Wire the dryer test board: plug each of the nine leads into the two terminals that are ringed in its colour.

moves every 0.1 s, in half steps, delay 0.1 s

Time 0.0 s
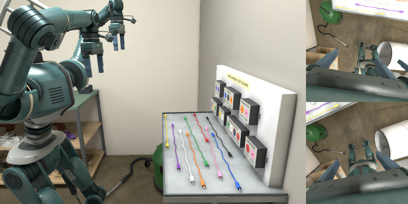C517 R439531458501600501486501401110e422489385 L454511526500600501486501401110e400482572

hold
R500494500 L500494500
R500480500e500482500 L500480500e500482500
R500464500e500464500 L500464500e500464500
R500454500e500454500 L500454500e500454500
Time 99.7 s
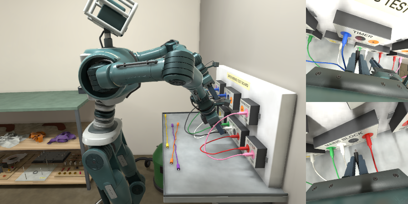C517 R575603458552584515496520402011e517520391 L575572486551586492496493400011e529512562

R523500500500498500500 L525500501
R527500500 L529500500
R525500499 L525500499
R523500500 L520498498
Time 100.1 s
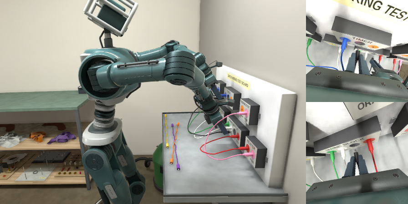C517 R580603458552584516497520402011e518520393 L579572487551586492496493400011e529513561

R522500498 L521498500
R520498498499500498500 L521498500
R520498498 L523500501499500498500
R527498498499502496500 L527498500
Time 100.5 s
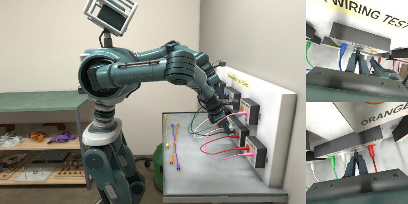C517 R583603458552584515497520402011e519520394 L583571486551586492496493400011e529514560

R530496497 L532500501499500496500
R532496497501500496500 L536500502
R532496497 L536500502
R534496496 L534500501
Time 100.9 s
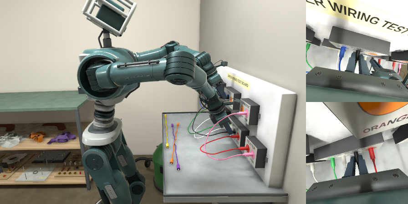C517 R585603458551585515497520402011e520521396 L585571486550586492496493400011e530515559

hold
hold
R515498500500502494500 L513502500498498494500
R498498501501502496500 L498502499499498496500
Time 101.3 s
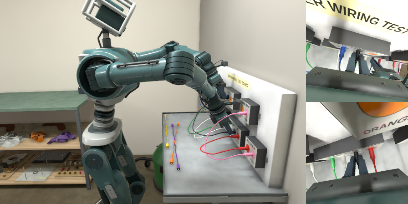C517 R585603458551585515497520402011e520521396 L585571486550586492496493400011e530515559

R494498502e497494497 L494502500
R494498502
L496502499
hold
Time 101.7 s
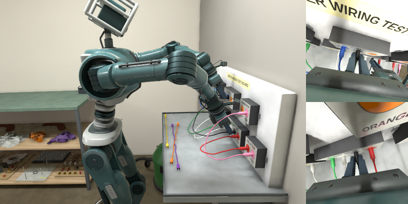C517 R585603458552584515496520402011e519520395 L585571486551585492497492400011e530514560

R496498501501498502510 L496502499501500502510
R498498501 L498502499
R500498500500500500500 L500500500
hold
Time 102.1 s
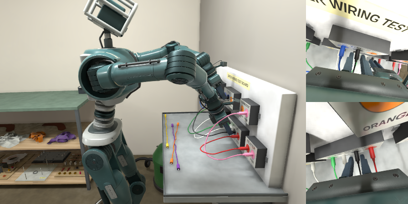C517 R585602458552584515497520402021e519520395 L584572486551586492497493400021e530514559

R496498501 L498498501
R482490497 L482490503
R469480493500504500500 L465480508500498500500
R449474484498512501500 L444470521500490500500
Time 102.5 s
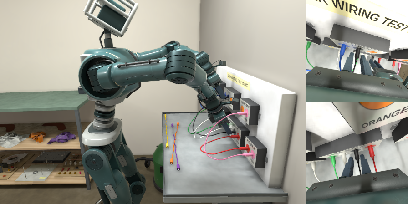C517 R582601457552584515496520402021e519519394 L582570487550586492497493400021e529514560

R434472475499522502500 L427466536500482500500
R432478468497530503500 L422474548500474500500
R437486464495536506500 L425484555502468501500
R446492464495540506500e492486494 L431492558502466501500e483474526
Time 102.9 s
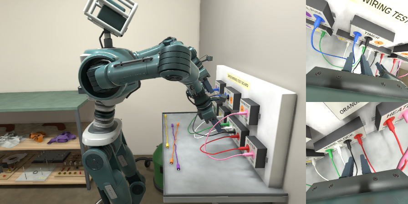C517 R568596451552585503476518405021e514515388 L565564496551586501514493401021e525507568

R448494465497540505500e496488499 L437496556502466501500e482476524
R449496467495540504500 L439502555501466502500
R452498470495538504500 L443508554501466502500
R454502472495538506500 L445514554502466501500
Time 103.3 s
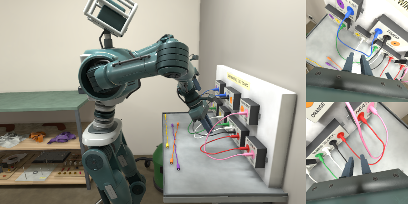C517 R559595445549586488452515413021e513513387 L554564506549586512534494406021e523504572

R453502474497540505500 L446520551502466501500
R451504477497540505500 L450528548502466501500
R451506481495538504500 L453536547502466501500
R451508483495538504500 L457544546502466501500
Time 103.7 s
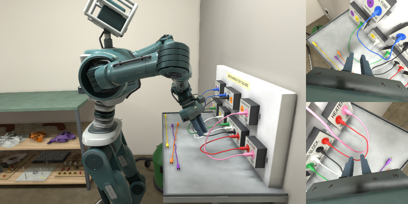C517 R549596440541588474430512430021e513514388 L543569517544586525556495417021e521504576

R452510485495538506504 L463550544501466502503
R449512488497540505500 L469558538501468502500
R448516492497540505500 L475562536502468501500
R451520496495538504500e517512524 L480566533502468501500e512532497
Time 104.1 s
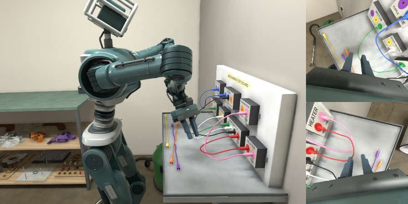C517 R538598437529588462412508452025e516516391 L536580526535587535574497433024e523509577

R451524498495538504500 L486570529501466502500
R451526502495540506500 L489572526500466500500
R453530503497540505500 L492574523500468500500
R456534505497538503500 L495574518502468501500
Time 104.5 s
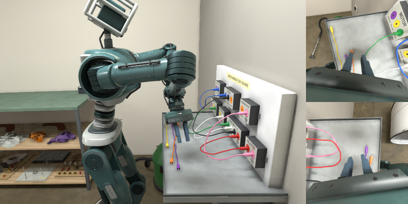C517 R528603437514587453402504478025e519520395 L533595532525587543588498453024e525517577

R458540506497538503500 L496576516502468501500
R463544509497538505500 L497574511501468502500
R470546511497538505500 L498570507500470500500
R480538510497530503500 L499556502500476500500
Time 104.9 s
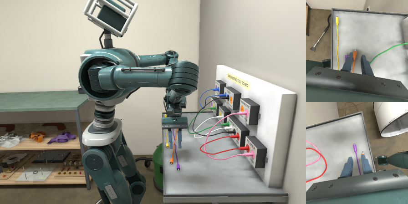C517 R520612439498586450400501506025e522528399 L532610535513586549597500475024e527528575

R487526506499520502500 L500540500500484500500
R492512502 L502520499500492500500
R496504501500502500500 L500506500
hold
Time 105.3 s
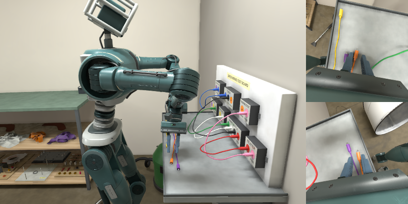C517 R517616440490586450402500518025e523533401 L532617535508586551599500485024e528535573

hold
R499514496500500500491 L501508502
R496528495 L501518502500502500500
R494536495 L501526504500504500500
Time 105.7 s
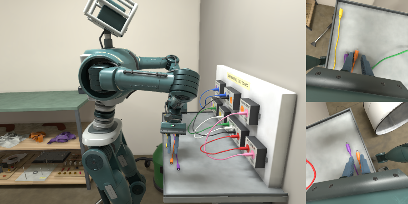C517 R517618439490586449402500518016e523534401 L532618535508586551599500485024e528535573

R495536497500498500500 L499530504500506500500
R497532497 L499528504
R499522498 L499524502
R500510500 L500520500
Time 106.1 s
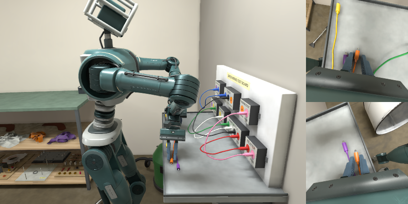C517 R516626439491586449402500518016e523539402 L532625536509586550598500482024e528539572

R501502502500500500484 L500516500500500500476
L501508498
R499502504 L503506497
L505506496
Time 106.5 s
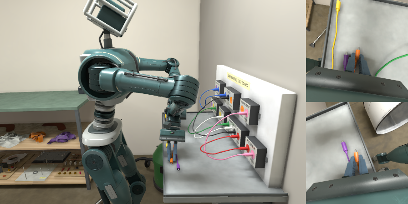C517 R516626439491586449402500518012e523539403 L532626536509586551598500482012e528540572

hold
hold
hold
R502488501 L502492499
R502470501 L502474499
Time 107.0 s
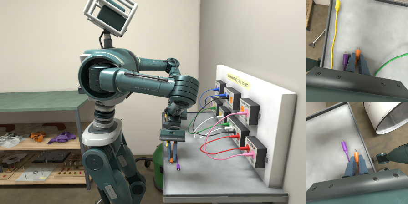C517 R516626439491586449402500518012e523539403 L532626535509586551598500482011e528540571

R508440500502496499500 L500442500500502500500
R510416499502492499500e496440487 L499416498500506500500e498442515
R520402498501488498500 L501402498498510499500
R527404498501482498500 L503404495498514499500
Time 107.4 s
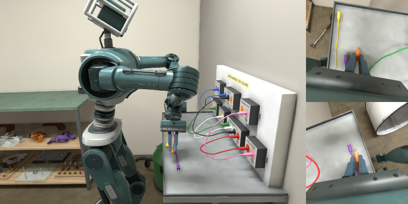C517 R518612439493586450401500514012e523532400 L532613535511586550598499479011e527533574

R532414495501474498500 L504412491499522498500
R533426490501468498500 L505422482499528498500
R532436489501464498500 L507432475498530499500
R530442489503462497500 L509438468495530497500
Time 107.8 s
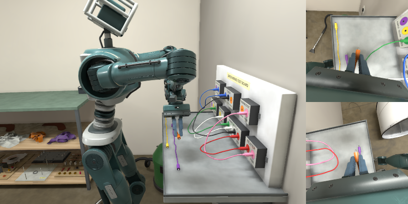C517 R525593438507587451400502491012e519517395 L533594532522587544592497460011e525519577

R533446490503462495500 L510442464495532497500
R535450490503462495500 L513444459497532497500
R535454492503460497500 L516448456497532497500
R536458494505460496500 L520452455497532497500
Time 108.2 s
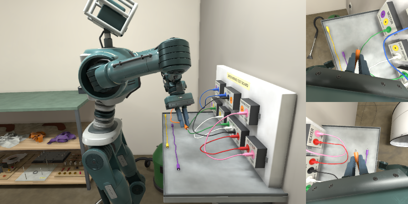C517 R531583436521588456406506467012e514511390 L535583525532587537582494443011e524513576

R536460496505462494500 L523456451495532497500
R537462498505462494500 L527460448495532497500
R538466501503460497500e467486472 L530466447495532497500
R540470503503460497500e469490474 L534470446497534497500e499482484
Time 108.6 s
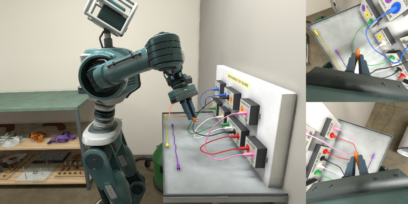C517 R538575435534588467419510442012e507508382 L540574514541588525566490426011e524508573

R541472505503462495500e471496473 L538476445497534497500
R542474507505462494500e474502474 L540480445495532497500
R543480510505460496500e477506478 L540488445495532497500
R545484512505460496500 L542492444494532495500
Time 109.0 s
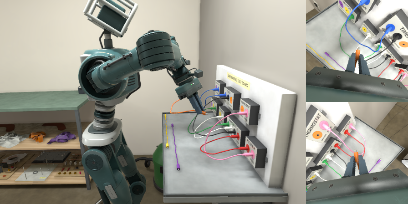C517 R548569436545587482442514420012e500507376 L549569501548587510544486411011e525506569

R547488511503462495500 L541496442496532495500
R548490513503462495500 L543498441497532497500
R553496516505460494500 L549502440495534497500
R557502517505460496500 L552508441495534497500
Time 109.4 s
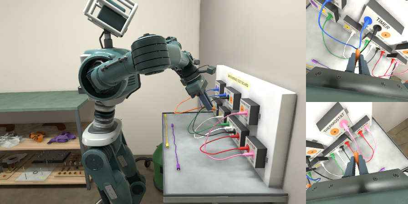C517 R557566439551586496464517408012e498509374 L557568490551586498524483404011e526508566

R561510517505462496500 L556512442495532497500
R563516517503464495500 L558514443495530497500
R553516516503470495500 L551512454497524497500
R539512512503480497500e510504507 L537510468497516497500
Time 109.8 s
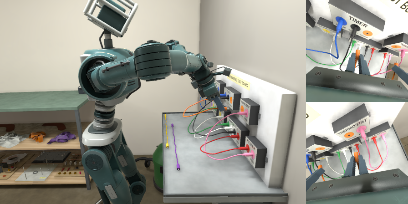C517 R570569442552585511490520403012e499513373 L569571478551585484502480402011e529512561

R527506507502490499500 L525506484498508499500
R520502503 L517502495
R510500499 L511500501
R504500499 L504500501
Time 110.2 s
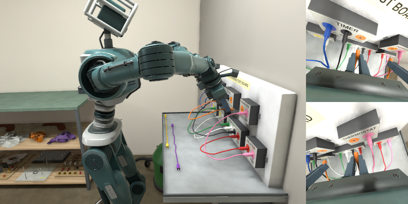C517 R575570443552584516496521402012e502514375 L574572475550584480496479402011e530515558

hold
hold
R510500497499498498500 L513498500
R522500496 L525498501
R528500496 L529498500
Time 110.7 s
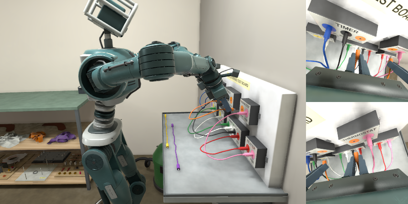C517 R576570443552584516497521402012e502514375 L575572475550584480497479402011e530515558

R527500498 L525500501499500498500
R523500500 L523500501
R520500498 L521500500
R522498498499500498500 L523498500
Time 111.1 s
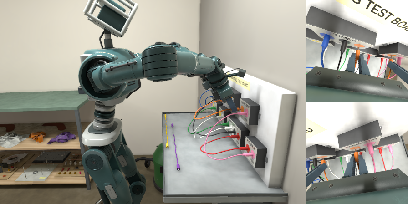C517 R581570442552584516497520402012e504514377 L581571476551584480497479402011e530516557

R524498497 L525498501501500498500
R530498495501502496500 L528498502501500496500
R534496494500502494500 L532498503
R538496495 L534498503
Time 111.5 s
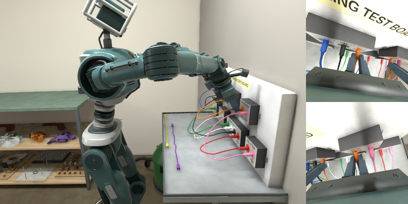C517 R584570442552584516497521402012e506515379 L584571475551584480496479402011e530517556

R538496495 L538498503
hold
L538498501
hold
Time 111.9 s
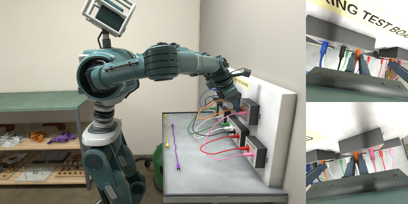C517 R585570442551585516497520402012e507515380 L584571475549585480496479402012e531517555

hold
R513498496500502494500 L515500500
R498500499501502496500 L498500501499498496500
R494500500 L494502500
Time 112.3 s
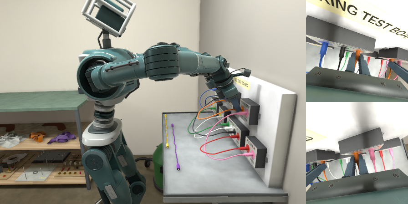C517 R585570442551585516497520402012e506515379 L584571475550584480496479402011e531517555

hold
hold
R496498499
R496498499501500502510 L496500499501500502510
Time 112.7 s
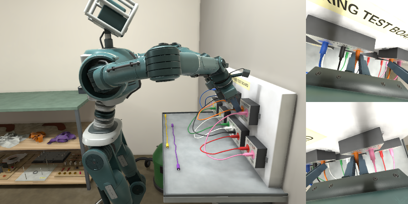C517 R585570442553584516497520402012e506515378 L584571475551583480496479402011e531517556

R498498499 L498500499
R502498499500500500500 L502500499
R502500499 L502500501
R496498499 L497498503
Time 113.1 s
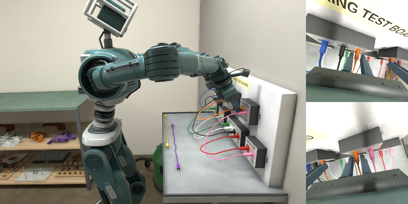C517 R584570442552584516497521402022e505515378 L584571475551584480496479402021e531517556

R480490497 L483488505
R466480497500504500500 L468480511500496500500
R445476497498512501500e477478486 L446474530500488500500
R430476496497520503500 L432474551502480501500
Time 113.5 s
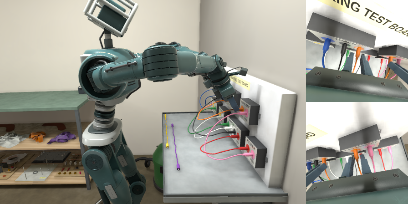C517 R580567442553584515495521402022e502513376 L579569477551584481498479402021e529514560

R424484495497530503500 L425482570503472503500e480464545
R426494495497536505500 L425492578503464503500
R433504492495538506500 L432500580505460503500
R438510493495540506500 L436506579506460505500
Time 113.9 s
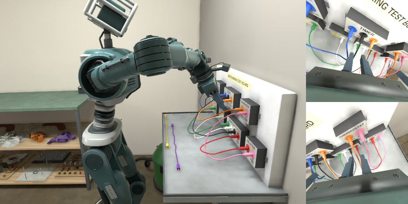C517 R566564441553585504477519405022e499510374 L566566489552585492516481403021e526508567

R441514492495540506500 L441510576506460505500
R445518491495540506500 L442512573504460505500
R445524489495540506500 L441516569504460505500
R447530490495538504500e520488525 L442522567506460505500
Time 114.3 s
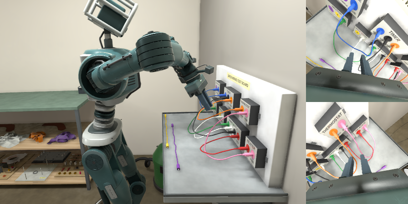C517 R554567439548587487450515415022e501507377 L553567505550586509543484411021e523506574

R448536492495540504500e525492528 L444530564506460505500
R450540494495540506500 L445536562506460505500
R450548494495540506500 L446544558506460505500e501512510
R452552491495540506503 L449552553506462505504e504518507
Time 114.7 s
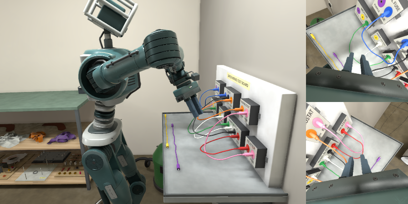C517 R543574438540587472428511432022e506506382 L541573519542587525567489426021e522508578

R454560491495540506500 L455560546504462505500e507528502
R458564491495540504500 L460568541504460505500
R462570490497540503500 L466574533506460505500
R465574487497540505500 L469580524505462503500
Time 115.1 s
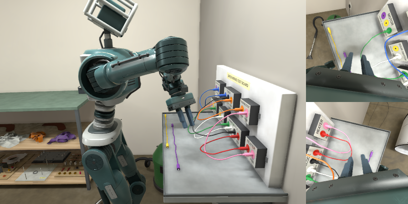C517 R533587436527587459411506455025e513512389 L532585529530588538585494448025e523513578

R468576484497540505500 L477582515503462503500
R470578484495538504500 L481586508503462503500
R474580483495538504500 L485588500503462503500
R478578481497536505500 L490584493503464503500
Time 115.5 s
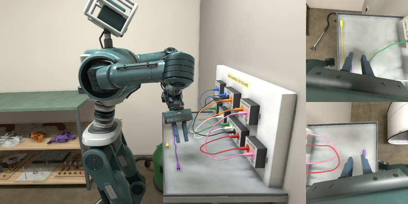C517 R526605433509586450401502485025e519525393 L526605533513587548597498476025e528529573

R483562484499530502500 L493566492503472503500
R488542489499520502500 L496544493502480501500
R494520495498510501500 L499520496500490500500
hold
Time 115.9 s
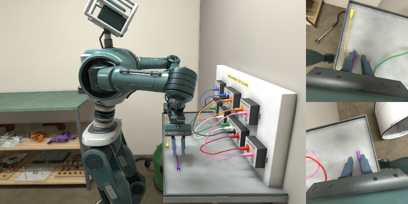C517 R523616430498586448400500503025e519532393 L525616531503585552600500494025e529536570

L500500500
hold
hold
hold
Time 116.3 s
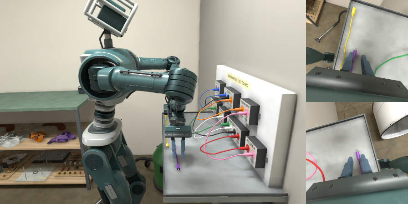C517 R522617430497585448400500505025e519532393 L525617531502586551600500496025e529537570

R500512494502498499500 L497514503
R497526488 L493528506
R496536487501498502500 L492538509
R497538490501496502500 L493536506500502500500
R499532496 L497530503
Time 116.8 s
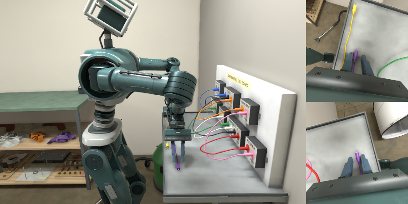C517 R522621428498586449400500504025e518535392 L524622532502586552600500496025e528539570

R499522498500500500476 L498522501500502500475
R501510502 L501512498500500500500
L501506496
R499504502
